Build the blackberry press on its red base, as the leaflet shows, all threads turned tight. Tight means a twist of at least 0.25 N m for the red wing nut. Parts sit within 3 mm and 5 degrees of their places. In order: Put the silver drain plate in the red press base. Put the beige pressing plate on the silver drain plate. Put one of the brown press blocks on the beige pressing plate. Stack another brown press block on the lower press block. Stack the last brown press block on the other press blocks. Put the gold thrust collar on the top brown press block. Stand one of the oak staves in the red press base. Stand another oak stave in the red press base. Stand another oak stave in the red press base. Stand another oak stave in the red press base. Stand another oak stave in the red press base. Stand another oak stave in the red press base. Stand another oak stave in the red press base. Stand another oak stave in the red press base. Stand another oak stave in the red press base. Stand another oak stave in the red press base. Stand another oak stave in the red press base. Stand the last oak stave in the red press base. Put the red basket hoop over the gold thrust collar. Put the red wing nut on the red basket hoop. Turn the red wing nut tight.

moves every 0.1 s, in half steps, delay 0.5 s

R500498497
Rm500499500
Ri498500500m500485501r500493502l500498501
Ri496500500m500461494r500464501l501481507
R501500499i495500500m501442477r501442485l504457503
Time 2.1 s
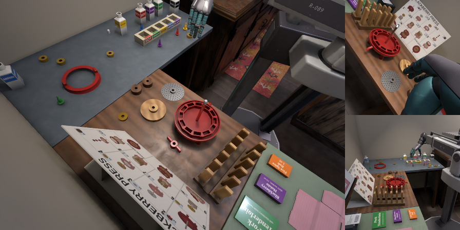C558 R542600422500600500469500405093t515490622i521603619m504605623r487605619l472601598e568552437

Rm502448466r503438464l509439482
Rm502470470r504461461l509451468
Ri499500500m501489483r503483471
Rm501497493r501496487l503492484
Rr500499494l502498494
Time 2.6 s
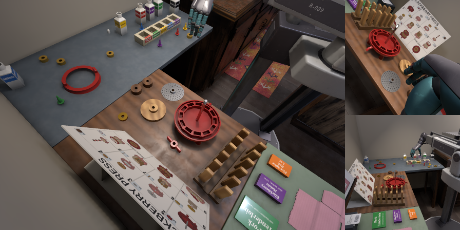C558 R542600422500600500469500405091t515490622i519603619m504589624r487595622l472597601e568552437

R495510490500506497500t500504500i500497501l501499497
R489528479500514494500t500508500i500494502l501500498
R480546468497522492500t500510500i500491503
R475552459506538487500t500511500i499490503
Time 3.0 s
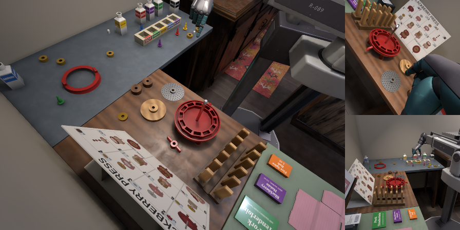C558 R542600422500600500469500405065t515490622i516603619m506537589r491532582l480534575e568552437

R507494498501502501500t500498500i500502500
hold
hold
hold
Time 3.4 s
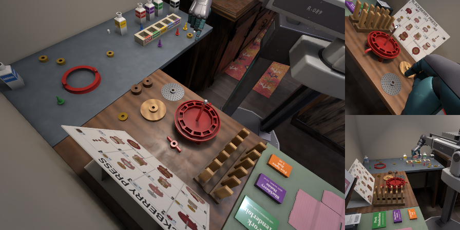C558 R540605420502600490469491405057t515496622i516599620m506537587r491532578l481532571e566557438

hold
R499500501500500500500t500499500
hold
hold
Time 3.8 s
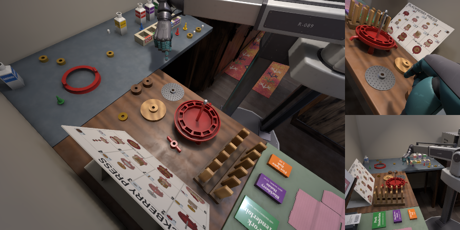C558 R509631416517596477484480403056t515497622i516598620m506537587r491532578l481532571e525586445

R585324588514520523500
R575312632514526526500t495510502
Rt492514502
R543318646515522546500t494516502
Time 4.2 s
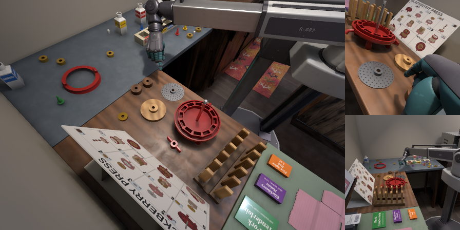C558 R497647407526594478490480402058t515495622i516599620m506537587r491532578l481532571e513595439

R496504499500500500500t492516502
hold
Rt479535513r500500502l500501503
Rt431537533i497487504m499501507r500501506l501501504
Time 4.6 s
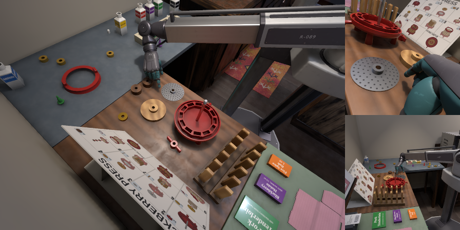C558 R501654396531593480494481402068t519485620i516599620m506537587r491532578l481532571e505609427

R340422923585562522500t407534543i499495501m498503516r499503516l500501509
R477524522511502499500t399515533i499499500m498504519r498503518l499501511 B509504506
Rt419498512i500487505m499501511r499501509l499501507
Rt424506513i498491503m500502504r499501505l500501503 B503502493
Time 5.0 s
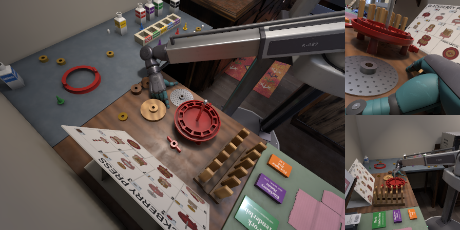C558 R511665373540587471504467406088t580469588i519610616m507534579r491529570l481531567e506626408

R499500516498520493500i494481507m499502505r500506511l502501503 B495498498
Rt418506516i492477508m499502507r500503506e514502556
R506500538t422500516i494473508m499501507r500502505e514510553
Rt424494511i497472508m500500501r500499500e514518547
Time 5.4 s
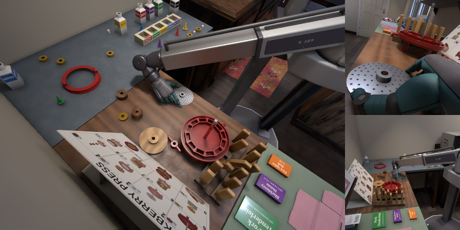C558 R522664363548588504556472422052t576506603i520610616m507535582r491528571l481532567e502624393

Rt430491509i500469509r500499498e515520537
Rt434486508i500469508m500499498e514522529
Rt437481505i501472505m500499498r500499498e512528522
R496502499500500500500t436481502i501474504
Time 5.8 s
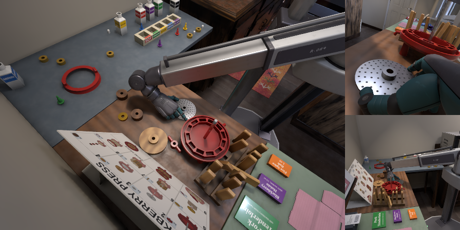C558 R521663356544589511564477427047t566513608i514613614m506537588r491533580l482533571e502619368

R496506499t441476501
Rt446477497i500486501
Rt451479495i500498500
Rt453479494i500507499
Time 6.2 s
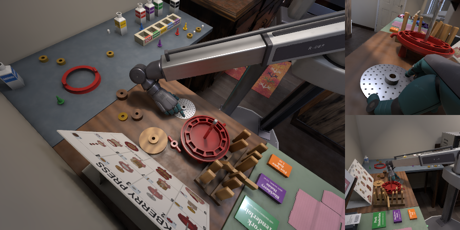C558 R522660359546588509558478422039t553514615i514599620m506537588r491532580l482533571e503617374

Rt453479493i500518498
Rt454479492i500518497
Rt454478492i500514498
Rt456478492
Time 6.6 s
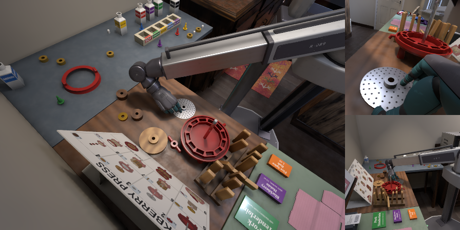C558 R521658359546588513557482420036t536505620i515576623m506536587r491532579l482532571e503614373

R497528503487496499500t455480491
R499518501489496512500t455482491
R499500501490496523500t456484491
R499478501487496526500t460489491
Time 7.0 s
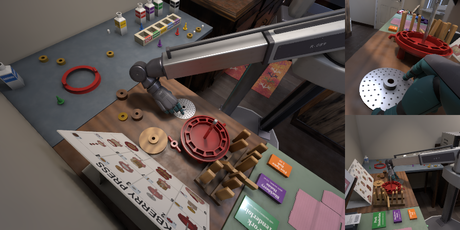C558 R522657359545588514557483420047t537503622i515593621m506536587r491532579l482532571e504613373

R499456501486496522500t472499493
R501434501489498525500t504506503
R504424501492500530500t517508507
R506430503493504532500t519507507
